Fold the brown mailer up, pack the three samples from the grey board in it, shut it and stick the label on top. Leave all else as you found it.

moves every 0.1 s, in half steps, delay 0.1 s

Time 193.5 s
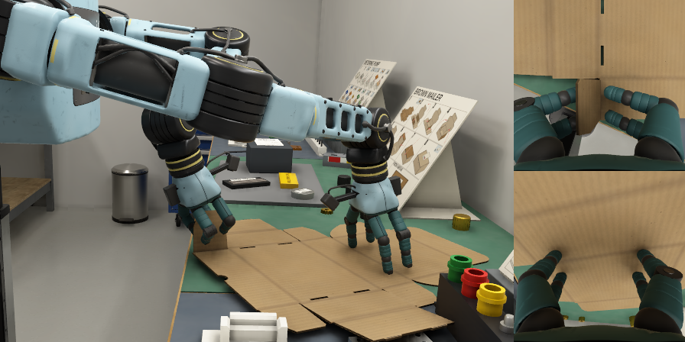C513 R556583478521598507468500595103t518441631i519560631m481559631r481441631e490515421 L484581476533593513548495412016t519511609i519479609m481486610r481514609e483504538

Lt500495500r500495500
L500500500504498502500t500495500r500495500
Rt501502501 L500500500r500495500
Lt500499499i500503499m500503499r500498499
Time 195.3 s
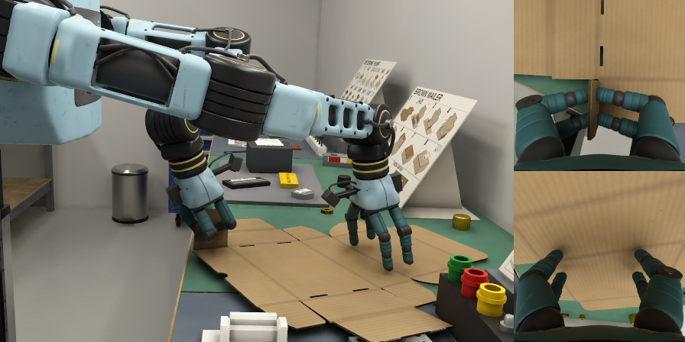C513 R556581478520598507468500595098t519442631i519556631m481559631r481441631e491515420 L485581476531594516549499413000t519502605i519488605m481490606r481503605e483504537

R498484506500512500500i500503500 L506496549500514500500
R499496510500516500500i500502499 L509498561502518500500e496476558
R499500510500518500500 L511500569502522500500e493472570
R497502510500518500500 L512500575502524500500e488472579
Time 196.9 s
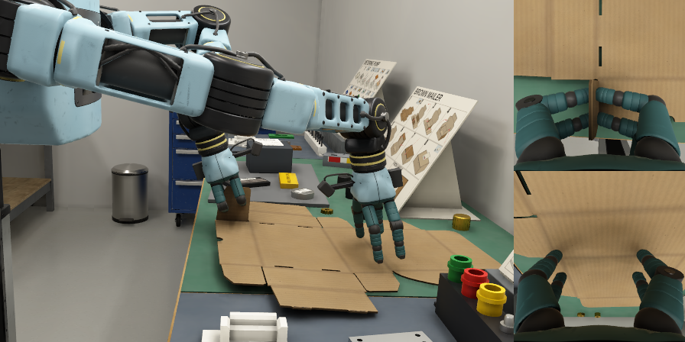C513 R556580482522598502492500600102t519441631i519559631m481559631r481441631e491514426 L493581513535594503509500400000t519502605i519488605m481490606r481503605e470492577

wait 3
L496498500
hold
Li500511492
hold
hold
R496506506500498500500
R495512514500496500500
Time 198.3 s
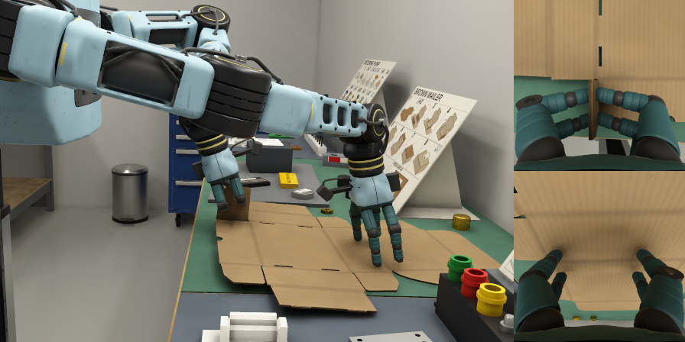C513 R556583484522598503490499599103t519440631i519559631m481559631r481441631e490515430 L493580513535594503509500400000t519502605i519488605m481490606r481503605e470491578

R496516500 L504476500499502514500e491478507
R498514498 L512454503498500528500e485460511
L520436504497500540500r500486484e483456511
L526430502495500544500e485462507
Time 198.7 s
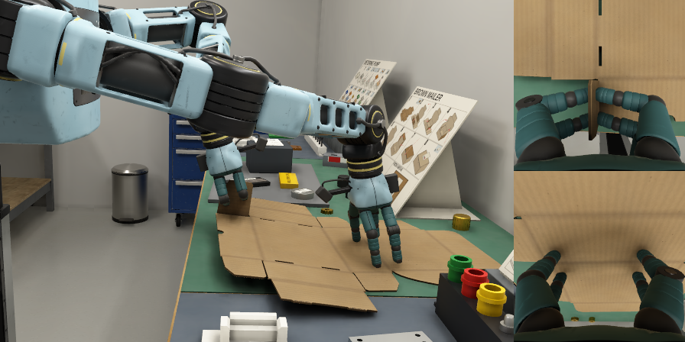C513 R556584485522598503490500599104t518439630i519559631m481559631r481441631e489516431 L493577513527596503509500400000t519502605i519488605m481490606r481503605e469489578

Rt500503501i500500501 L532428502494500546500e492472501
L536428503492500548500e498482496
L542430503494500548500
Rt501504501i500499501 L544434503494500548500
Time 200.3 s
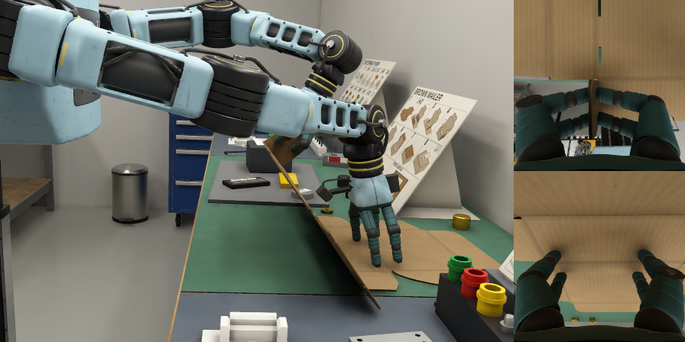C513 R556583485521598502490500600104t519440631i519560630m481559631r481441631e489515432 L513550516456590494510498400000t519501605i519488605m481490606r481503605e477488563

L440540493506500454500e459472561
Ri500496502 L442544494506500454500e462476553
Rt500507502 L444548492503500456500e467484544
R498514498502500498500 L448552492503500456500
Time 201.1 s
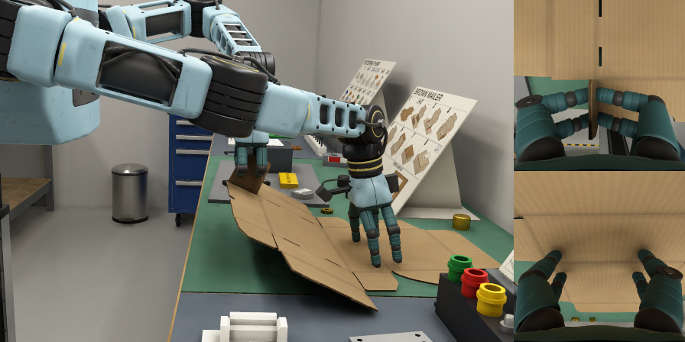C513 R556583484521598502490500599104t518441631i519561631m481559631r481441631e489516432 L498566514503600500509499400000t519501605i519488605m481490606r481503605e467482578

Ri500494501 L490508497
hold
Rt501507502
hold
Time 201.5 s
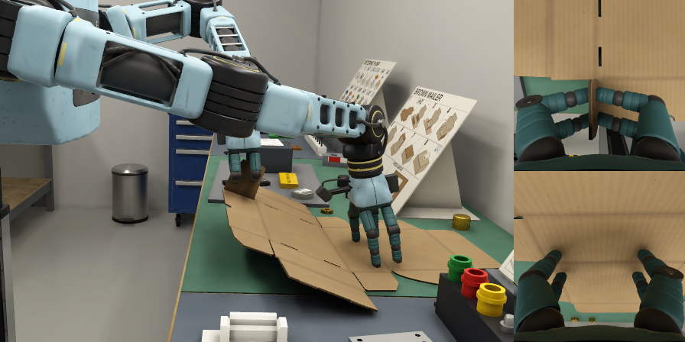C513 R556584485521598502490500599104t518440631i519560631m481559631r481441631e489516432 L496568514509600500509499400000t519501605i519488605m481490606r481503605e467482579

Ri500493502 Lt500496497i500506497m500508494r500492493
Lt500500501i500500501m500500499r500500499
Lt500502500i500498500m500498500r500502500
Lt500504500i500496500m500496500r500504500
Ri500493502 Lt500512500i500490501m500490500r500512500
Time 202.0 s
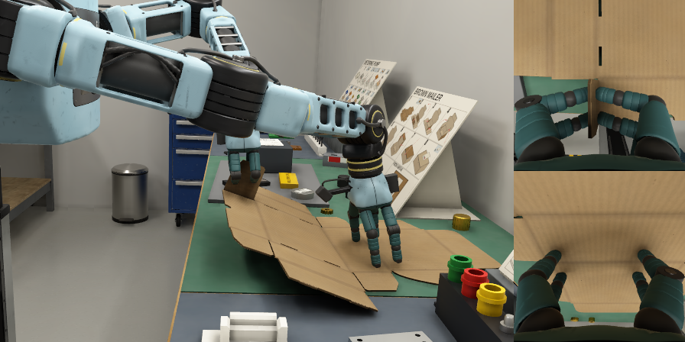C513 R556584485521598502489500599104t519440631i519560631m481559631r481441631e489516432 L496568514508600500509499400000t519503606i519487606m481488607r481505606e467482579

Rt500508501 Lt500524505i500474514m500477510r500523505
Ri500492502 Lt500531517i500459524m500469524r500533520
Lt500527521i500469521m500477522r500527521
R500514500502500498500t501508502 Li500487510m500488511
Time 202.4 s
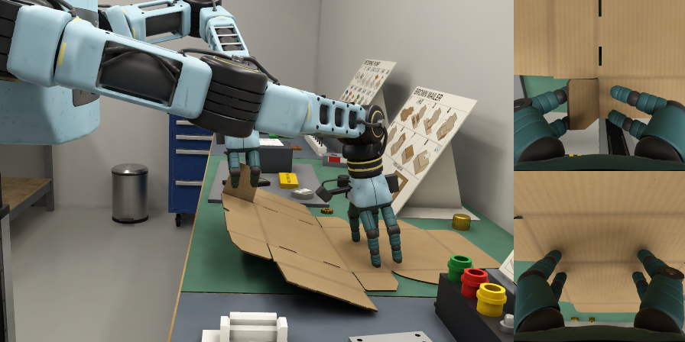C513 R556584484521598502490500599104t518440630i519560631m481559631r481441631e489516431 L496568514508600500509499400059t519531618i519456625m481464623r481530619e467482579

Lt500507506i500503503r500508506
Rt501509503i500491503 Lt500502502i500508501
hold
hold
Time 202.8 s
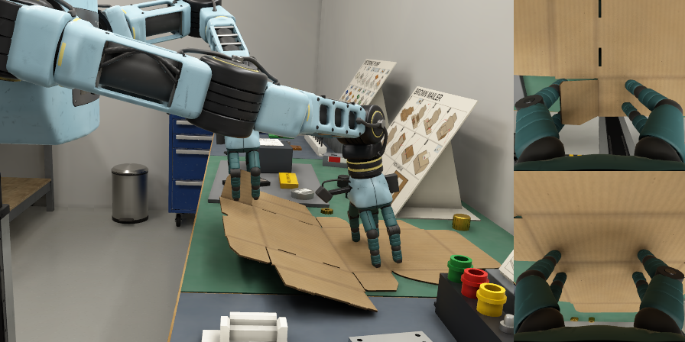C513 R556584485522598502489500599104t519440631i519560631m481559631r481441631e489516431 L496568514508600500509499400073t519542629i519453631m481457629r481543628e467482579

Lr500500501
Ri500491502 L498494506500500504500
Rt500510502i500490502 L490482519499498508500
L487474533499496510500i500501500
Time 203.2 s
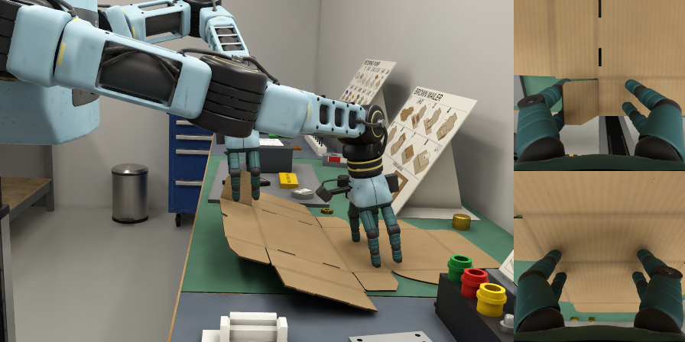C513 R556583485521598502489500599104t519440631i519560631m481559631r481441631e489516432 L496567514508600500509499400071t519542629i519455631m481457629r481543629e466482580

L487474545499496508500i500502498
L488474547502494506500
L492474548502494504500
Ri500489502 L495458538502488502500
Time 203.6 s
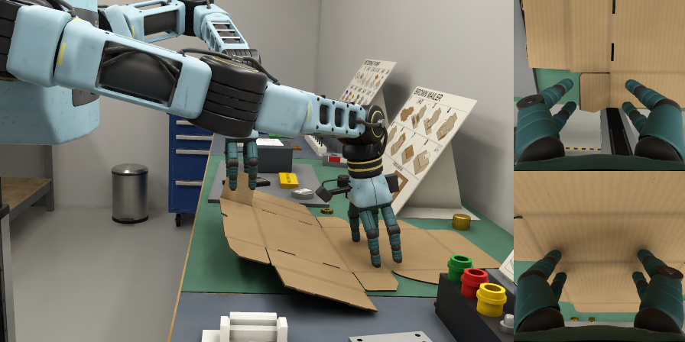C513 R556584485521598502489500599104t519440631i519560631m481559631r481441631e489516432 L493563521503600500512499401069t519542629i519457629m481457629r481543629e460481586

L498436524500480500500e466476519
Rt500511503 L498428506500472500500
L498438494498466500500
Ri500489503 L497460486498460498500
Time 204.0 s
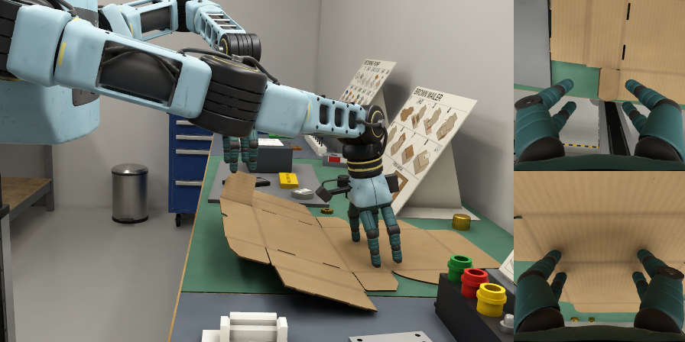C513 R556584485521598502489500599104t519440631i519560631m481559631r481441631e489516432 L493554525504600500523499403069t519542629i519457629m481457629r481543629e455478589

R500514498 L497482482496456498500
L496498478496452496500t500498499i500502500m500503500r500498500
Rt500512503 L494506475494450496500t500493499i500511499m500511499r500489499
Rt500512502i500488503 L492510475494450496500t500498499i500503500m500503500r500497500
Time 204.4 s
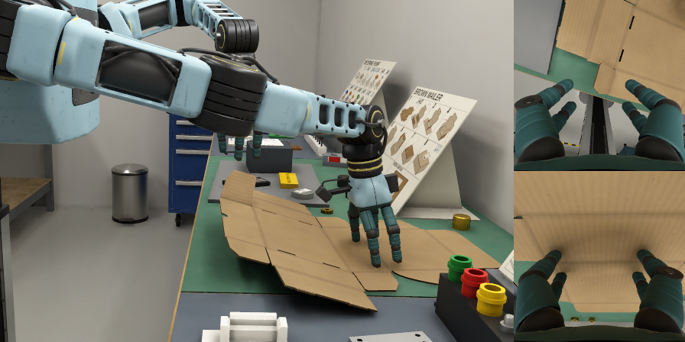C513 R556584485521598502490500599104t518440631i519560631m481559631r481441631e489515432 L492551522505600499545497411067t519541629i519458629m481458629r481542629e456476588

L492510475494450496500t500494500i500510499m500510499r500490499e509490489
L494510475496450496500t500502496i500498493m500498493r500502493
L494510475496450496500t500499499i500502499m500502499r500498499
L494508475494452496500t500491498i500514497m500514497r500486497
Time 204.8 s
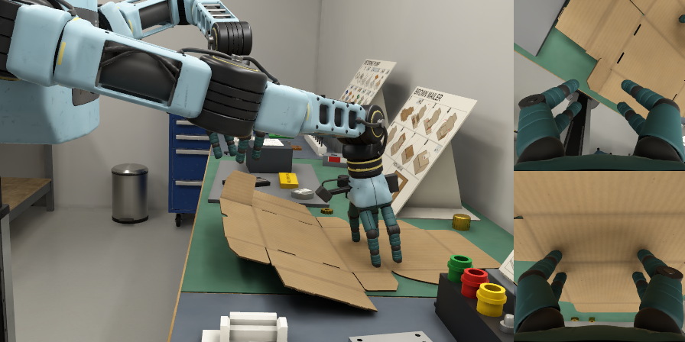C513 R556584485521598502490500599103t518441631i519560631m481559631r481441631e489516432 L491552519508600498565493425055t519537627i519466627m481466627r481534627e457475586

Ri500487503 L494508475494452496500t500500499i500499500m500499500r500501500
L494508475494452496500t500496498i500507497m500507497r500493497
L494510475494450496500t500506496i500492493m500492493r500508493
L494510475494450496500t500500499i500499499m500499499r500501499
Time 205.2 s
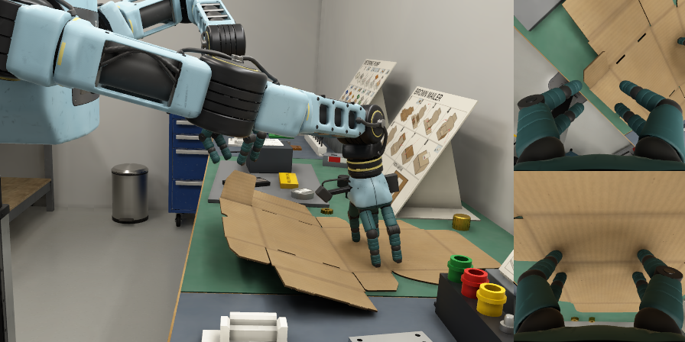C513 R556583485521598502490500599103t518441631i519560631m481559631r481441631e489516432 L490553515511599498583490445049t519534625i519469625m481469625r481531625e459474584

Rt501511503i500487502 L494510475494450494500t500490497i500513496m500513496r500487496
L494510475494450496500t500499496i500497498m500497498r500503498e518488473
Ri500487502 L494510475494450496500t500497498i500505497m500505497r500495497
L494508475494450496500t500506497i500492495m500492495r500508495
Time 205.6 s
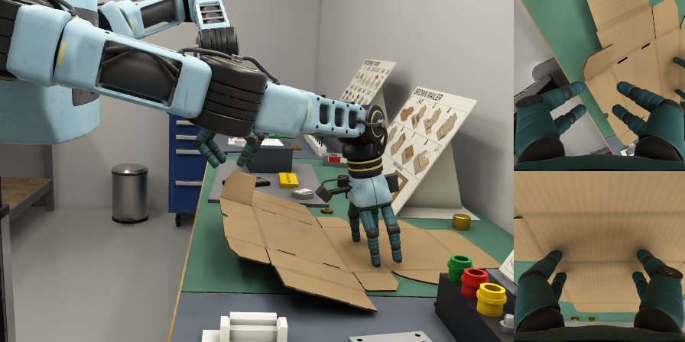C513 R556583485521598502489500599102t519441631i519559631m481559631r481441631e489515432 L489555511515599499595485474043t519531621i519472621m481472621r481528621e463473579

Rt501511502 L492508473494450496500t500500499i500500499m500500499r500500499
L492512473496454494500t500493496i500510496m500510496r500490496
L490520475497460490500t500499497i500499499m500499499r500501499
Rt500510502 L490532477497470484500t500497498i500506496m500506496r500494496
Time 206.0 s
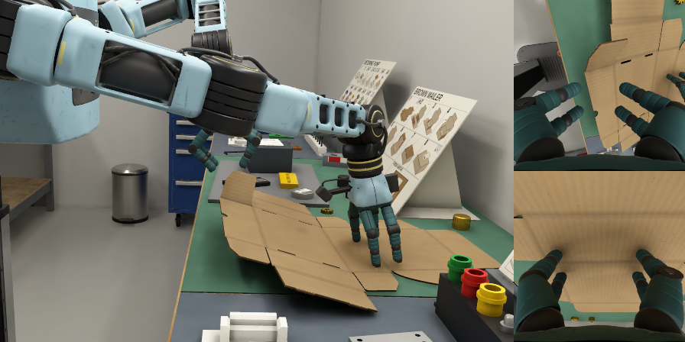C513 R556583485522598502489500599101t519441631i519558631m481559631r481441631e489515432 L488557507518598501598482500038t519529618i519475618m481475617r481525618e466472574

L488548477500480478500t500500496i500497495m500497495r500503495
Ri500489503 L487548481500490478500t500500499i500498499m500498499r500502499
L491534487t500491495i500510494m500510494r500490494
Lt500498499i500502498m500502498r500498498
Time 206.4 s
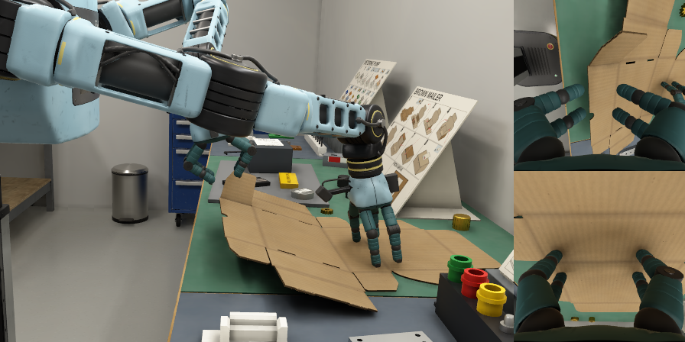C513 R556583485521598502490500599101t519442631i519558631m481559631r481441631e489515432 L486563504528596503595472511039t519528615i519473614m481473614r481527614e471473568

Lt500493495i500511493m500511493r500489493
Lt500504499i500494500m500494500r500506500
Li500493501m500493501
Rt500509502i500490502
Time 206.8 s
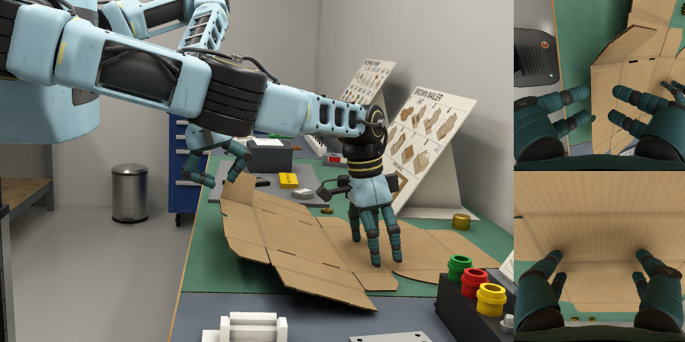C513 R556583484521598502490500599101t519442631i519558631m481559631r481441631e489515432 L486564503530595503595470511026t519523611i519481610m481481610r481519610e471474568

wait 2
L502500500
hold
Rt501508502
hold
Ri500491502
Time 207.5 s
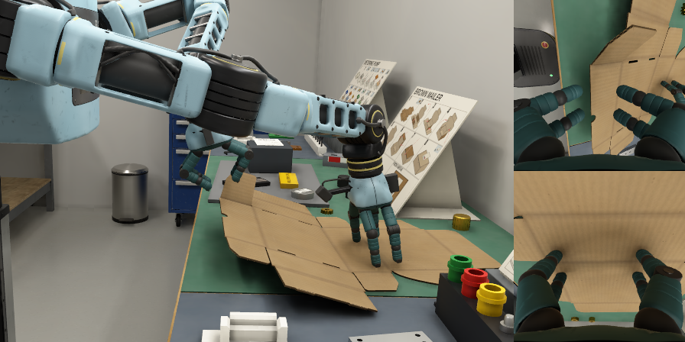C513 R556583485521598502489500599101t519441631i519558631m481559631r481441631e489515432 L486564503530595503595470511039t519527612i519473612m481473612r481527612e471474568

hold
L500504498500500498500
L498524498503500486500e514504473
L494546498504500474500e528518450
Ri500492502 L492560497505500466500
Rt500508502 L494558496503500466500
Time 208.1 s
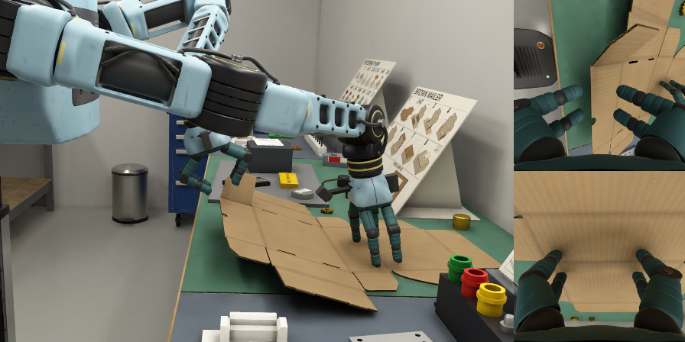C513 R556583485521598503489500599101t519441631i519558631m481559631r481441631e489516431 L486567503535593504593464511039t519527612i519473612m481473612r481527612e473474565

L504546496502500472500t500497499i500504499m500504499r500496499
L512534499502500476500t500499500i500501500m500501500r500501500
Ri500493502 L526518502501500482500t500497499i500505498m500505498r500496498
R498512498 L534508503501500486500t500501500i500499500m500499500r500501500
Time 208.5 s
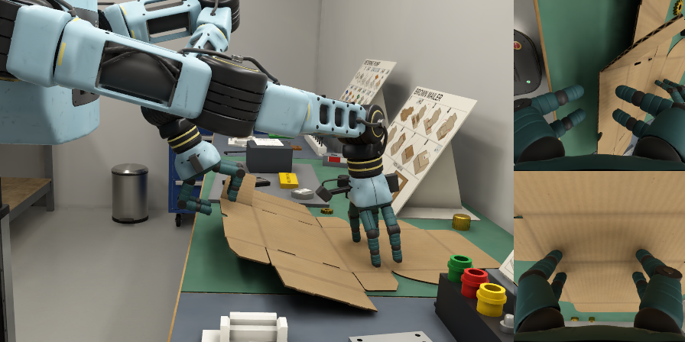C513 R556583485521598502489500599101t519441631i519558631m481559631r481441631e489516432 L486575503550586506586449510035t519526611i519474612m481474611r481526612e478481557

R494500498 L542500505501500488500t500498498i500503498m500503498r500497498e500496498
R484484495502500500500i500493501 L542498505501500490500t500501500i500498500m500498500r500502500e498494498
R463474487502500502500 L530496502501500492500t500498499i500503498m500503498r500496498
R439468479502500506500t500502500i500499500m500499500r500501500 L514498501t500499499i500500499m500500499r500500499
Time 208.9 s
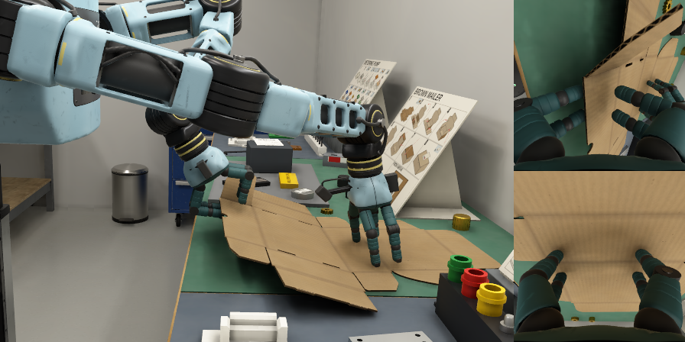C513 R555583484521598503490500599091t519447633i519554632m481559631r481441631e490515427 L494576504557582506581443510033t519525610i519476610m481476610r481525610e479481556

R418468470499500510500t500504500i500492501m500487502r500513502e506486418 Lt500497498i500504498m500504498r500496498
R404472465499500514500t500496498i500503499m500497500r500503500e502486418 Lt500500499i500499499m500499499r500501499
R401478462499500516500t500502499i500494500m500491501r500509501 Li500499500m500499500r500501500
R404484465499500516500t500497499i500504499m500502499r500498499
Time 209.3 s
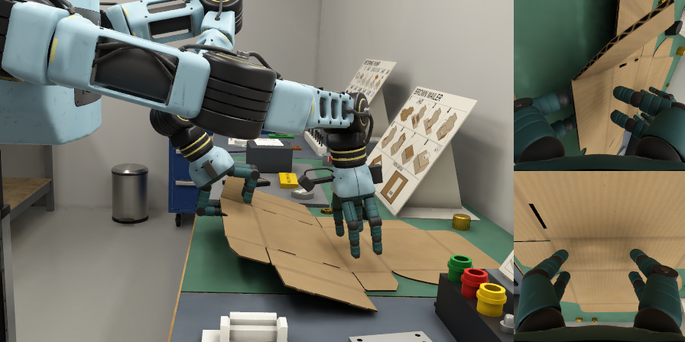C513 R543578480517599503490499599087t519448632i519551633m481553632r481447632e491513414 L495576504558581506581442510030t519523609i519477609m481477609r481523609e479481556

R424502474 L498500500
R447518482499500508500i500505499
R469534490 L498506500
R480540496 L498512500500500502500
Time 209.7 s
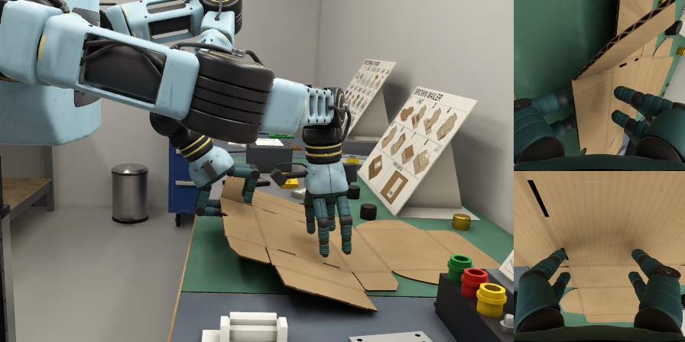C513 R532578476512599502490499599091t519446631i519553632m481554631r481446631e490514408 L495576504558581506581442510032t519524609i519476609m481476609r481524609e479481556

R488544499 L498518500
R490546499t500499500 L500518502500500506500t500503503i500497502m500497502r500503502
R490542497 L507512515499500518500i500497502
Rt501500500 L517502533498500532500t500504503i500498502m500498502r500504503e472496578
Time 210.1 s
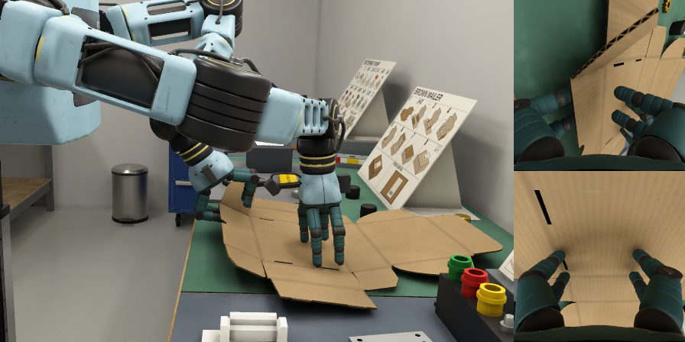C513 R530582476511599502490499599092t518445631i519554631m481554631r481446631e489516408 L494579504557582506581442510035t519525610i519473611m481473611r481524610e479483555

Ri500501500 L526490558495500536500i500499501e451500617
R494522498500498500500 L529482572496500532500t500500499r500499500e438512634
Ri500498500 L521484564494496522500t500495498i500507497m500508497r500493497e444520608
L509490545495492512500t500491496i500515494m500516493r500486493e458524575
